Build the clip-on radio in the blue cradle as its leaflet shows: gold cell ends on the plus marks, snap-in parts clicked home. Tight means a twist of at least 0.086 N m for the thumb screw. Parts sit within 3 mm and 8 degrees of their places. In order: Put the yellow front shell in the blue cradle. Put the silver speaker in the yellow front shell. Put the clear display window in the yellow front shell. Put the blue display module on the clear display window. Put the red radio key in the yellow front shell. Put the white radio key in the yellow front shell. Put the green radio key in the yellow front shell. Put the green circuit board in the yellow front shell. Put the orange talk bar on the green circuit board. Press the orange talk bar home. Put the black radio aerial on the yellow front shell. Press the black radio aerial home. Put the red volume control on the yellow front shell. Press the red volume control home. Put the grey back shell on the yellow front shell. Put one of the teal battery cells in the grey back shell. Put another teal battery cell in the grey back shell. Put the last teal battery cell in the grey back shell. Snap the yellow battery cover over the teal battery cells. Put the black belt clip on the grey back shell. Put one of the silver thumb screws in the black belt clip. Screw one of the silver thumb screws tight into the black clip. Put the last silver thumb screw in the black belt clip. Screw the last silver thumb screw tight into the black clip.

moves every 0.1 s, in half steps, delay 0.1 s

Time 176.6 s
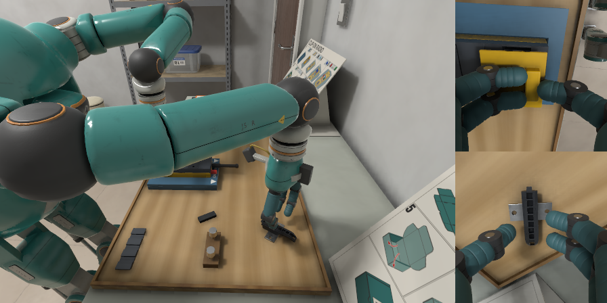C533 R527596335499600500556501583028t500477645i512522647m488522647e461534299 L460593385501600500400501503008t500514630i512489631m488489630e466516457

L499512502501500504500
L501512502
L500510500
hold
L499502498
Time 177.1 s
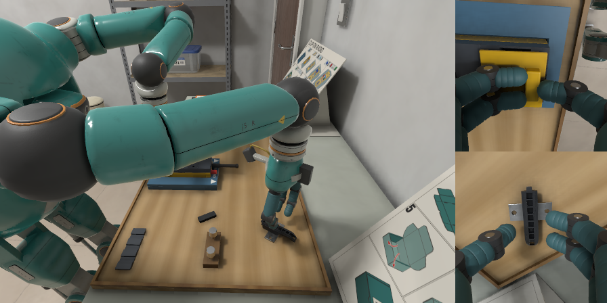C533 R527596335499600500556501583028t500477645i512522647m488522647e461534299 L460596385499600500400499503008t500514630i512489630m488489630e466518457

hold
L501502498
hold
hold
L500500500
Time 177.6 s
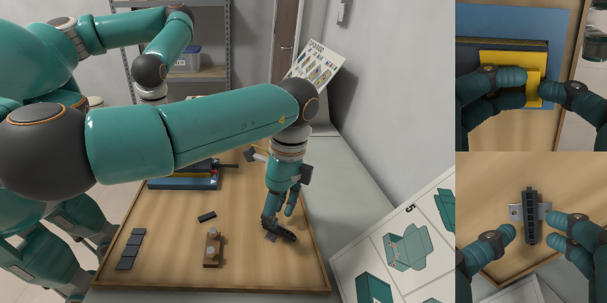C533 R527596335499600500556501583028t500477645i512522647m488522647e461534299 L460596385499600500400499503008t500514630i512489631m488489630e467518456

L500502500
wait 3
Lt500498499i500502499m500502499
Lt500501500i500501500m500501500
L500498500t500502500i500498500m500498500
Lt500503500i500497500m500497500
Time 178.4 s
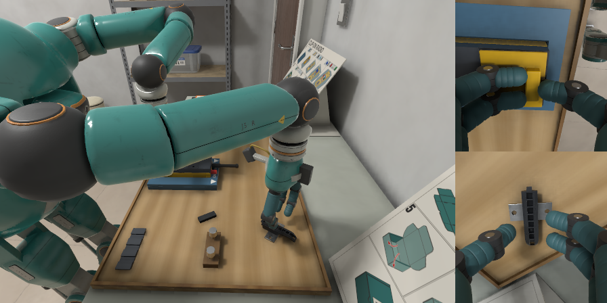C533 R527596335499600500556501583028t500477645i512522647m488522647e461534299 L460596385499600500400499503009t500515630i512489631m488489630e467518456

Lt500504500i500496500m500495500
Lt500507500i500492500m500492500
Lt500505500
Lt500503499
hold
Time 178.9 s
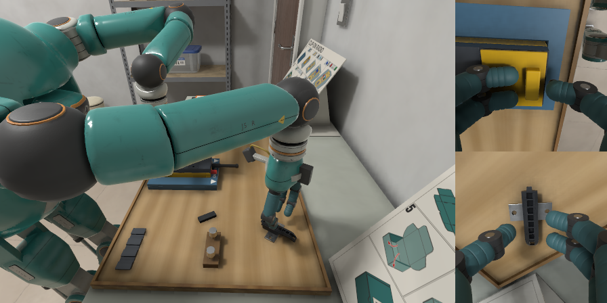C533 R527596335499600500556501583028t500477645i512522647m488522647e461534299 L460596385499600500400499503024t500522630i512481631m488481630e467518456

hold
hold
L500498500
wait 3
L500502500501500498500
hold
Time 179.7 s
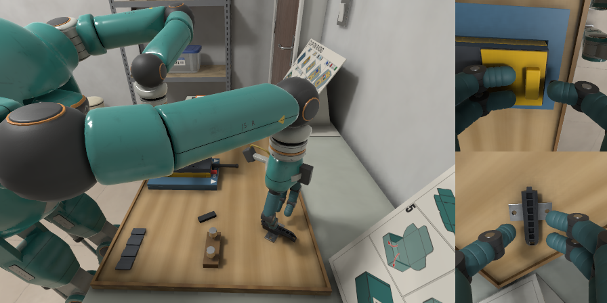C533 R527596335499600500556501583028t500477645i512522647m488522647e461534299 L460596385499600500400499503025t500522629i512479631m488480631e467518456

L500502500501500498500
L500502500
L500506500
L500510500
L500516500
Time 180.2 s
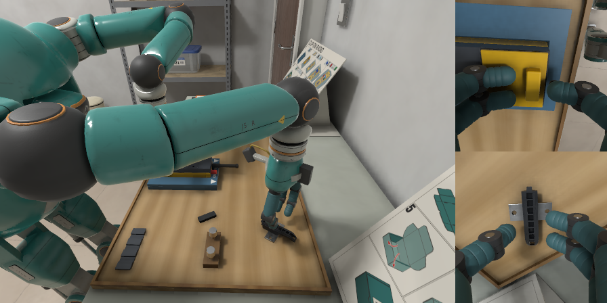C533 R527596335499600500556501583028t500477645i512522647m488522647e461534299 L460596385500600500400500503025t500522629i512480630m488480630e467518456

L498524501
R500502500 L498528501
L496532501i500498503m500498503
L496534501i500497505m500497505
L494534500
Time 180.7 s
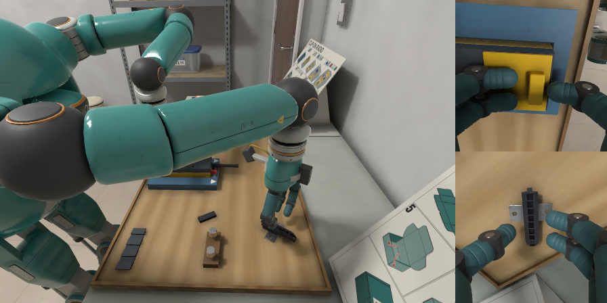C533 R526596335499600500556501583028t500477645i512522647m488522647e461534299 L460598385502600500400502503024t500522629i512481627m488481627e467519456

Lt500498501i500497504m500497504
Lt500496500i500499503m500499503
hold
L496532501
L496524501
L496512501
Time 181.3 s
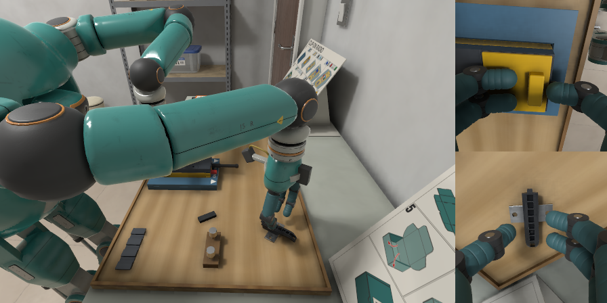C533 R526597335499600500556501583028t500477645i512522647m488522647e461535299 L460598385503600500400503502023t500521627i512481626m488481626e467519456

L496500501
L496486501
L496474501i500501502m500501502
L500464500t500502501i500499501m500499501
L500470500t500503501i500499501m500499501
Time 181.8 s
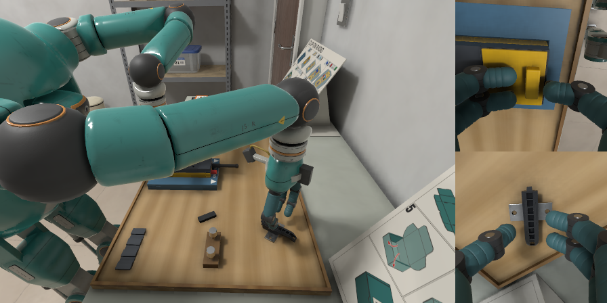C533 R527596335499600500556501583028t500477645i512522647m488522647e461534299 L459595385501600500400501503021t500519628i512480630m488480630e467518456

L500482500
L500492500
hold
hold
hold
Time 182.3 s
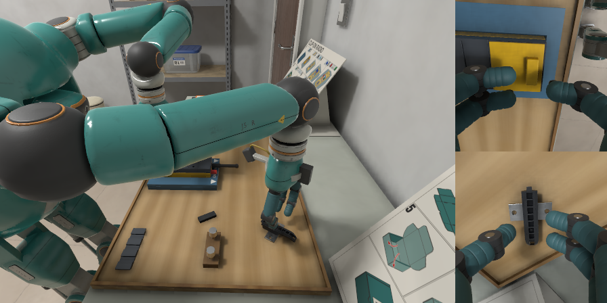C533 R527596335499600500556501583028t500477645i512522647m488522647e461534299 L460590385500600500400500503025t500521629i512480631m488480630e466515457

R500510500 L502498507
R498520499 L509494519
R498526499 L522486546e486486550
R500526500 L535478573e474480576
R500524500 L546472594e461478591
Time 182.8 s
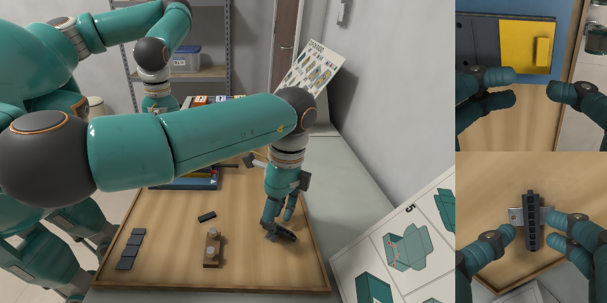C533 R526600335499600500556501583028t500477645i512522647m488522647e461536299 L463588392500600500400500503025t500521629i512480631m488480630e464513462

R500522500 L552472609
R500518500 L553480613
R500514500 L555488614
L555494614
L554500609
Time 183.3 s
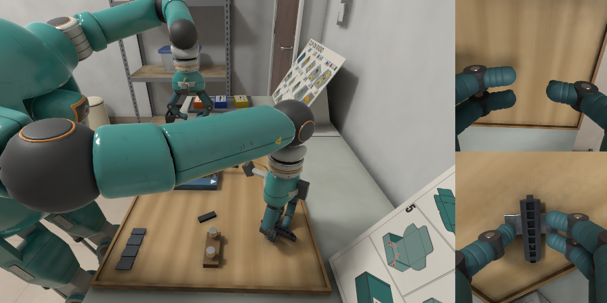C533 R526605335499600500556501583028t500477645i512521647m488522647e461539299 L477582422500600500400500503025t500521629i512480631m488480630e451510488

L548502599e455498549
L540502584e465496534
Ri500501500 L528502554
L515502527
L505500510
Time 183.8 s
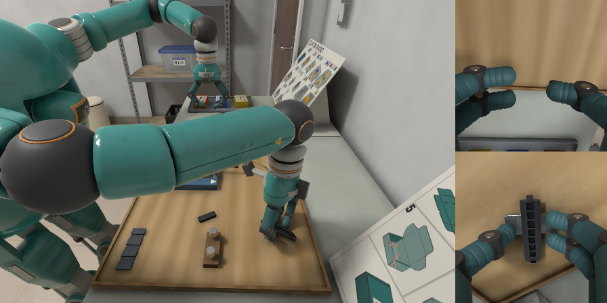C533 R526605335499600500556501583028t500477645i512522647m488522647e461539299 L487582444500600500400500503025t500521629i512480631m488480630e440511499

hold
hold
Rt500504500i500496500m500496500
Rt500505500i500495500m500495500
Rt500499500
Rt500498500i500495500m500495500
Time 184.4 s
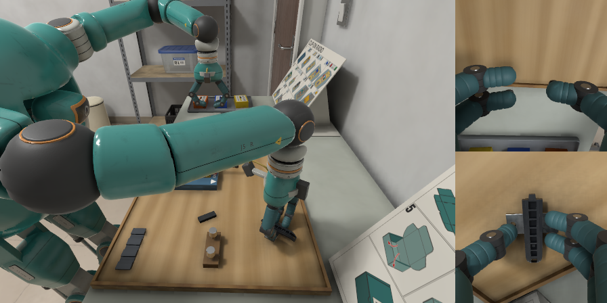C533 R526605335499600500556501583023t500479645i512520647m488519647e461539299 L487582444500600501400500503025t500521629i512480631m488480630e440511500

Rt500503499i500499499m500499499
Rt500507498i500497499m500497499
Rt500508498
hold
Rt500503499i500498499m500498499
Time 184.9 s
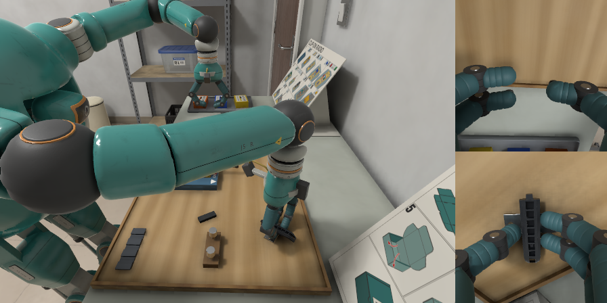C533 R526605335499600500556501583016t500483644i512516646m488516646e461539299 L487582444500600501400500503025t500521629i512480631m488480630e440511500

Ri500498499
Rm500498499
Rt500503500
hold
R500498500
Rt500503499i500497500m500497500
R500498500
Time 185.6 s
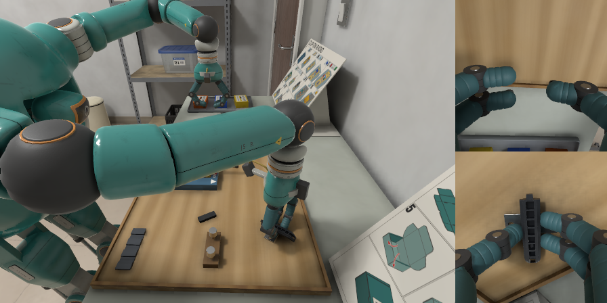C533 R526605335499600500556501583014t500484645i512516646m488515646e461539299 L487582444500600501400500503025t500521629i512480631m488480630e440511500

R500498500
R500496500t500504499m500496499
R500494500i500496499
R498492501500504500500
R491482510500516500500e499484496
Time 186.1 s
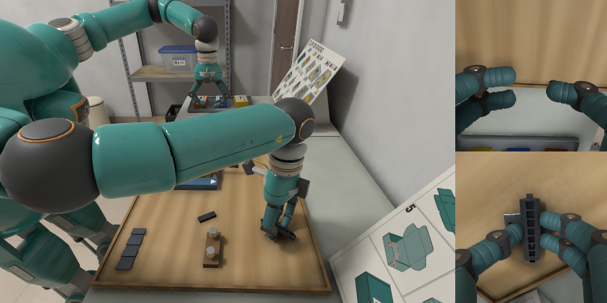C533 R526604335499600500556501583014t500484645i512515646m488515646e461538299 L487582444500600501400500503025t500521629i512480631m488480630e440511500

R479472521500530500500
R464458538500554500500
R450454552499576502500
R444452559500590500500
R438460563500596500500e500480494
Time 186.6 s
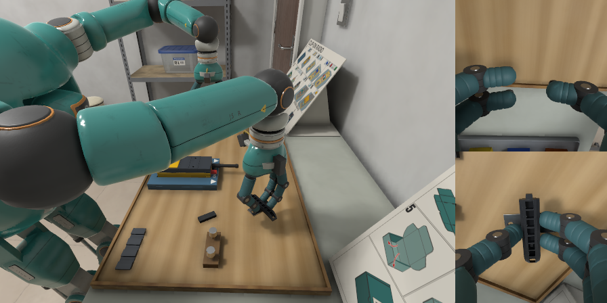C533 R517594344499600499588501548014t500484645i512515646m488515646e461534296 L487582444500600501400500503025t500521629i512480631m488480630e440511500

R436474563502598501500e502486501
R439486561501596502500e502496507
R439494561501596502500e506502516
R438500563499598502500e507506521
R437500565500598500500e507506525
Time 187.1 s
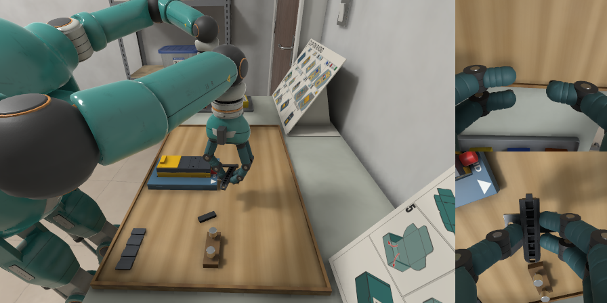C533 R500589361499600499592500462014t500484645i512515646m488515646e461532297 L487582444500600501400500503025t500521629i512480631m488480630e440511500

R438500563500598500500e509506527
R438500563500598500500e510506532
R440500562500596500500e508506536
R447498555502586501500e508504536
R455500549502570501500e506518537
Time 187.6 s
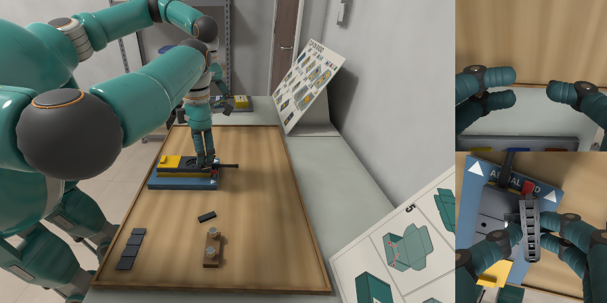C533 R484588378500600499529499404014t500484645i512515646m488515646e463533305 L487582444500600501400500503025t500521629i512480631m488480630e440511500

R467502541500542500500e497590547
R486498519500524500500e478652554
R497506497499516502500e474626538
R501504490499510502500
R501500496
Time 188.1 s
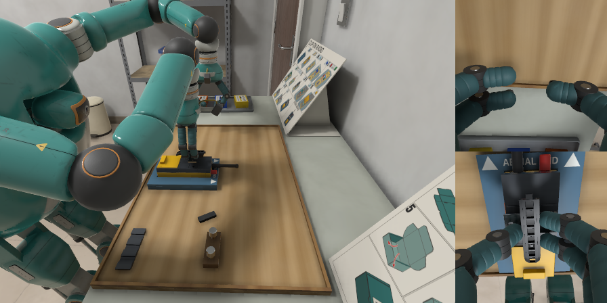C533 R478588384499600500499500400014t500484645i512515646m488515646e461556316 L487583444500600501400500503025t500521629i512480631m488480630e440511500

hold
hold
R500500500
R500504500
R499510502e501498496
R499516502e502494494
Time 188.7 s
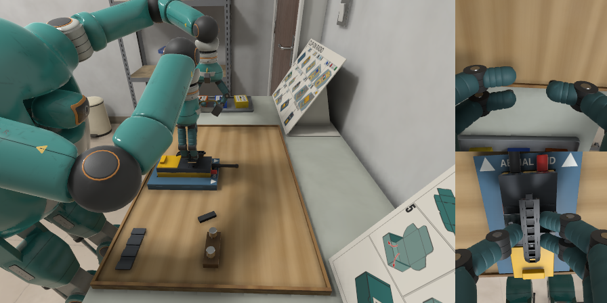C533 R478589384499600500497500400014t500484645i512515646m488515646e460557316 L487582444500600501400500503025t500521629i512480631m488480630e440511500

R500514500e502492492
R500508500e502494494
R500504500
hold
hold
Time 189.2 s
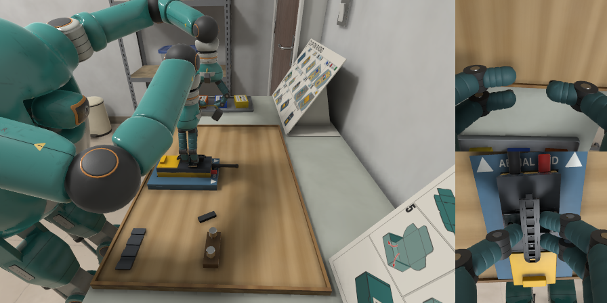C533 R478592384499600500497499400014t500484645i512515646m488515646e461555315 L487582444500600501400500503025t500521629i512480631m488480630e440511500

R500502500
R500506500
R500506500
R500504500
hold
hold
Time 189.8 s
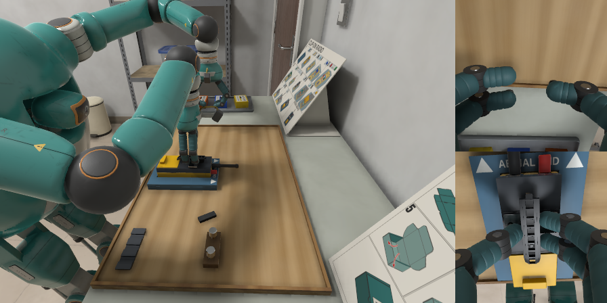C533 R478592384499600500497500400013t500484645i512515646m488515646e460556315 L487582444500600501400500503025t500521629i512480631m488480630e440511500

Rt500503499i500498499m500499499
R500502500t500500501i500499500m500500501
Rt500498500i500502500m500502500
R498500499t500497500i500503500m500503500
R498496499t500495500i500504500m500504500
R500490500
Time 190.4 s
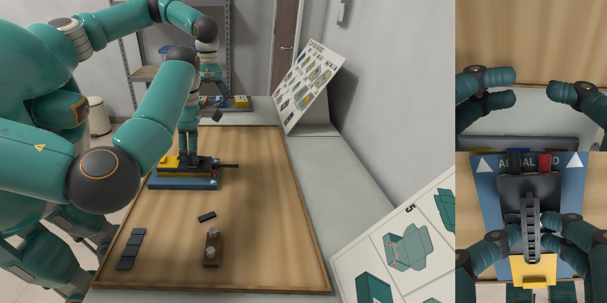C533 R478592384499600500497500400018t500482645i512517646m488517646e461556315 L487582444500600501400500503025t500521629i512480631m488480630e440511500

R502478501i500503500m500503500
R500472500e502494507
R500476500t500499500e502498509
R500486500m500501500e500500506
hold
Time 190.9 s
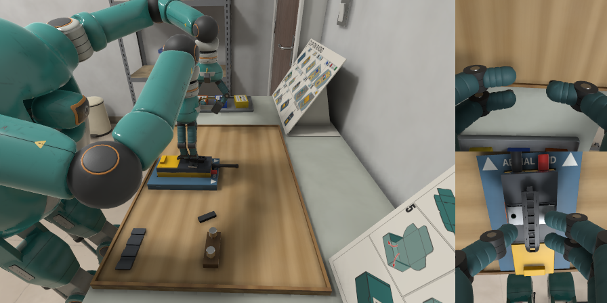C533 R478587384499600500497500400025t500479645i512520647m488520646e461554316 L487582444500600501400500503025t500521629i512480631m488480630e440511500

R500498500
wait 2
R500502500t500499500i500501500m500501500
R501504502e496514505
R502504501500502500500e496514507
R500502500i500501500
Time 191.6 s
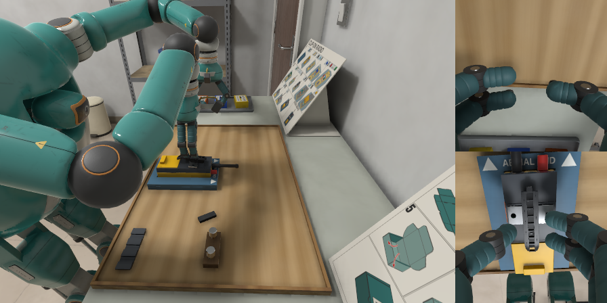C533 R478587384499600500497500400026t500478645i512521647m488521646e461555317 L487582444500600501400500503025t500521629i512480631m488480630e440511500

Rm500501500
hold
hold
R500508500
R500516500
R498520499
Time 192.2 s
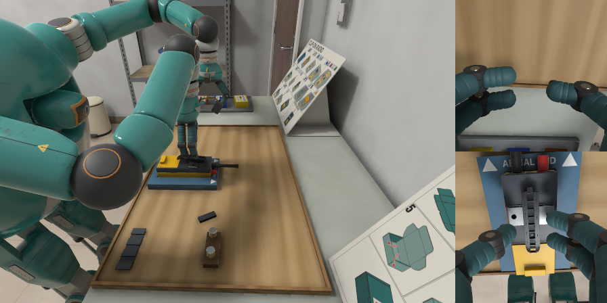C533 R478588384499600500497500400028t500477645i512522647m488522646e460556317 L487582444500600501400500503025t500521629i512480631m488480630e440511500

R498520501e498500491
R499516502e501496490
R502510501e500498494
hold
R500502500
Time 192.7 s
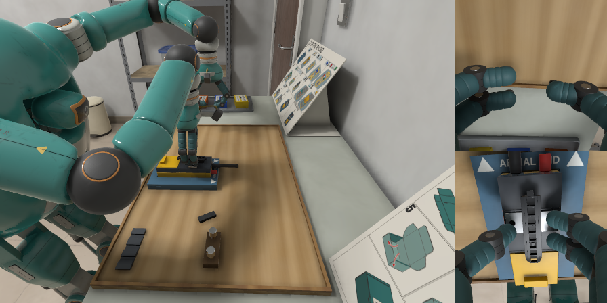C533 R478592384499600500497500400028t500477645i512522647m488522646e460557316 L487582444500600501400500503025t500521629i512480631m488480630e440511500

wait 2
R500500500t500504500i500496500m500497500
Rt500505500i500495500m500496500
Rt500499500i500495500
Rt500498500i500495500m500496500
Rt500502499i500499499m500501500
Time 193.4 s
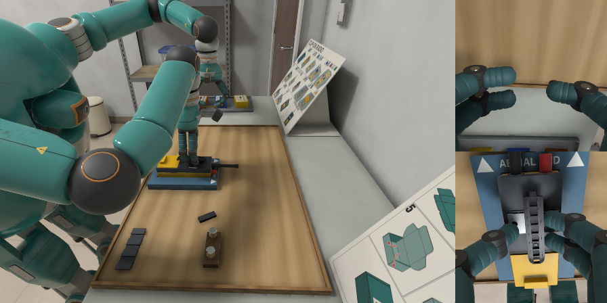C533 R478592384499600500497500400022t500480646i512519647m488519646e460557316 L487582444500600501400500503025t500521629i512480631m488480630e440511500

Rt500507499i500497499m500499500
Rt500508498m500498499
Ri500497499
Rt500504499i500497499m500497499
hold
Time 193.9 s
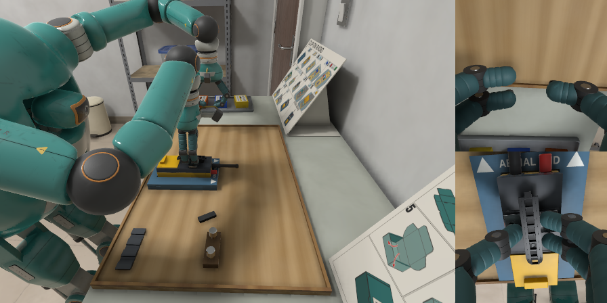C533 R478592384499600500497500400015t500484644i512516646m488517646e460557316 L487582444500600501400500503025t500521629i512480631m488480630e440511500

hold
R500500500500500494500i500497499e494516505
R500498500499502489500e490530512
Rm500498500
hold
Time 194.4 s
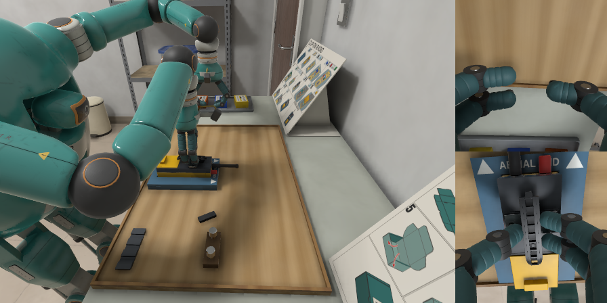C533 R478592384503600499496499400014t500485644i512516646m488517646e459560317 L487582444500600501400500503025t500521629i512480631m488480630e440511500

hold
R500500500498500499500t500503499
Ri500496499
R500500500
hold
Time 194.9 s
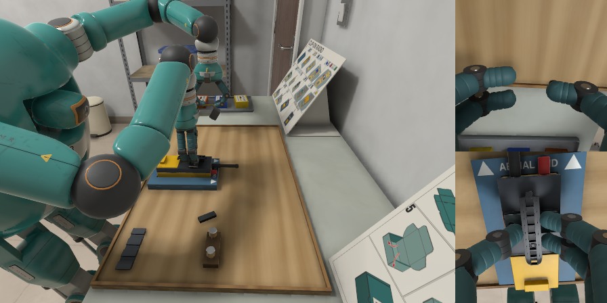C533 R478592384504600498496499400014t500485644i512516646m488516646e459561318 L487582444500600501400500503025t500521629i512480631m488480630e440511500

R501502498m500498499
hold
R501502498500498500500
hold
R500502500
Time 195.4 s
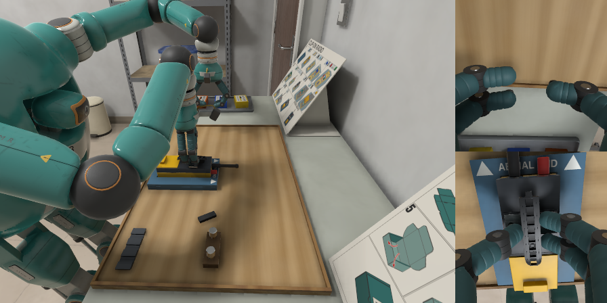C533 R478592384504600499496499400014t500485644i512515646m488516646e459561317 L487582444500600501400500503025t500521629i512480631m488480630e440511500

R500504500
hold
hold
hold
Rt500502500i500498500m500499500
Rt500499500i500499500m500499500
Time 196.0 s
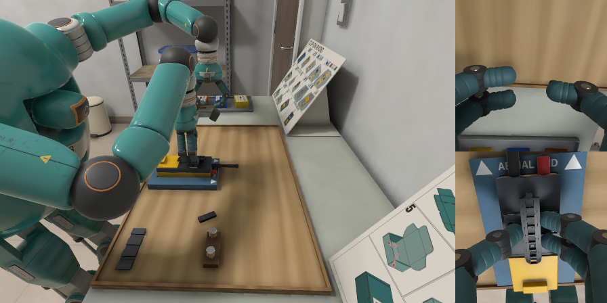C533 R478593384504600499496499400014t500485644i512515646m488516646e459561317 L487582444500600501400500503025t500521629i512480631m488480630e440511500

R502500501t500498500i500502500m500502500
Rt500497500i500503500m500503500
Rt500497500i500503500
Rm500501500
hold
hold
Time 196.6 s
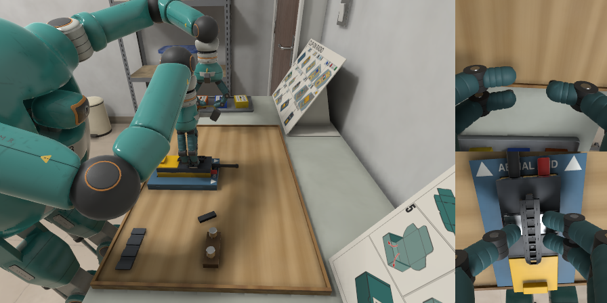C533 R478593384504600499496499400021t500481645i512519646m488519646e459561317 L487582444500600501400500503025t500521629i512480631m488480630e440511500

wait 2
R500498500
hold
R500494500t500499500i500501500m500501500e504490495
R500492500502498501500t500498500i500502500e506482493
R500484500501494502500t500498501m500502501e509474492
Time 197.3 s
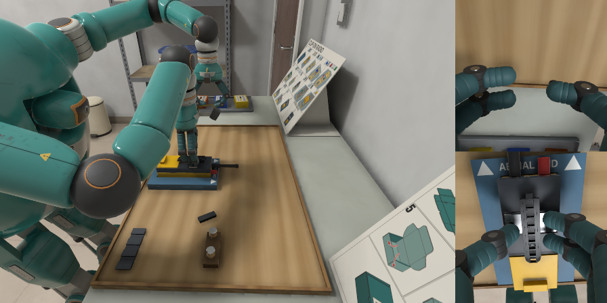C533 R478592384504600499497499400022t500480645i512519646m488519646e459560317 L487582444500600501400500503025t500521629i512480631m488480630e440511500

R500476500502490507500e513462491
R500474500502490507500t500499501e513460491
R501480498501492504500e510468495
R500488500e505480497
R500496500499498502500
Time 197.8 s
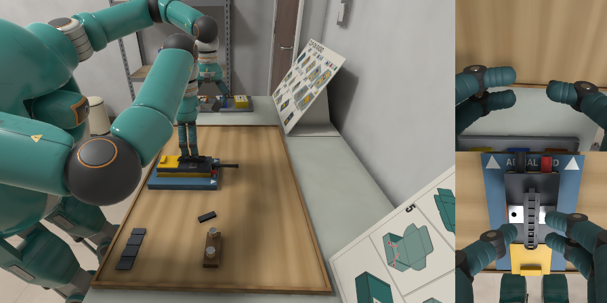C533 R478587384500600500504500400025t500478646i512521646m488521647e462552315 L487582444500600501400500503025t500521629i512480631m488480630e440511500

hold
hold
hold
R502500494500496500500
R504498485500486500500e502482478
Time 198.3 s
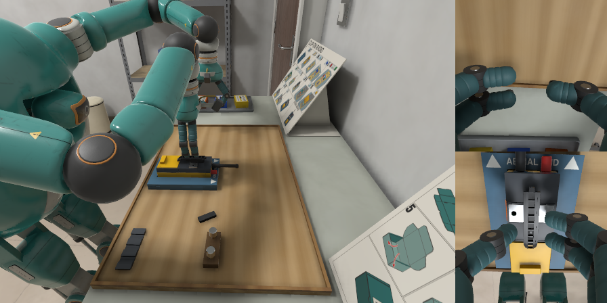C533 R478586384499600500505500400025t500478646i512521646m488521647e462551315 L487582444500600501400500503025t500521629i512480631m488480630e440511500

R509494461500466500500e502454449
R514488435500446500500e499432423
R519486414502428501500e487438409
R521486400502416501500e475462407
R522486394500410500500
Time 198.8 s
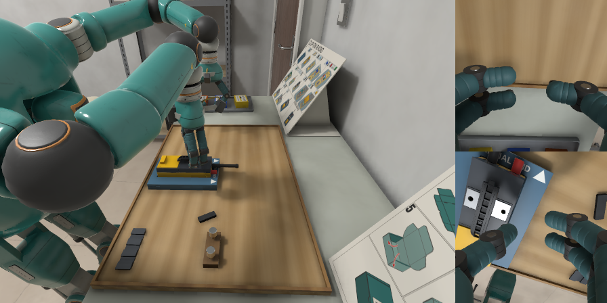C533 R482584368499600500549501413025t500478646i512521646m488521647e461539300 L487582444500600501400500503025t500521629i512480631m488480630e440511500

R523494390500408500500
R525502393500408500500
R525510393498408499500
R525520393498406499500
R524528397500408500500
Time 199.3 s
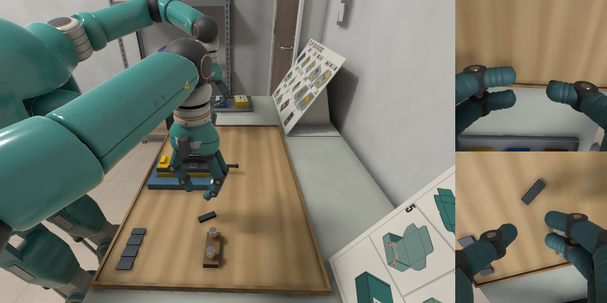C533 R489584339499600500598501479025t500478646i512521646m488521647e451536278 L487582444500600501400500503025t500521629i512480631m488480630e440511500

R520530408500418500500
R518526424500434500500
R510518451498456499500
R505510474498476499500
R502502492
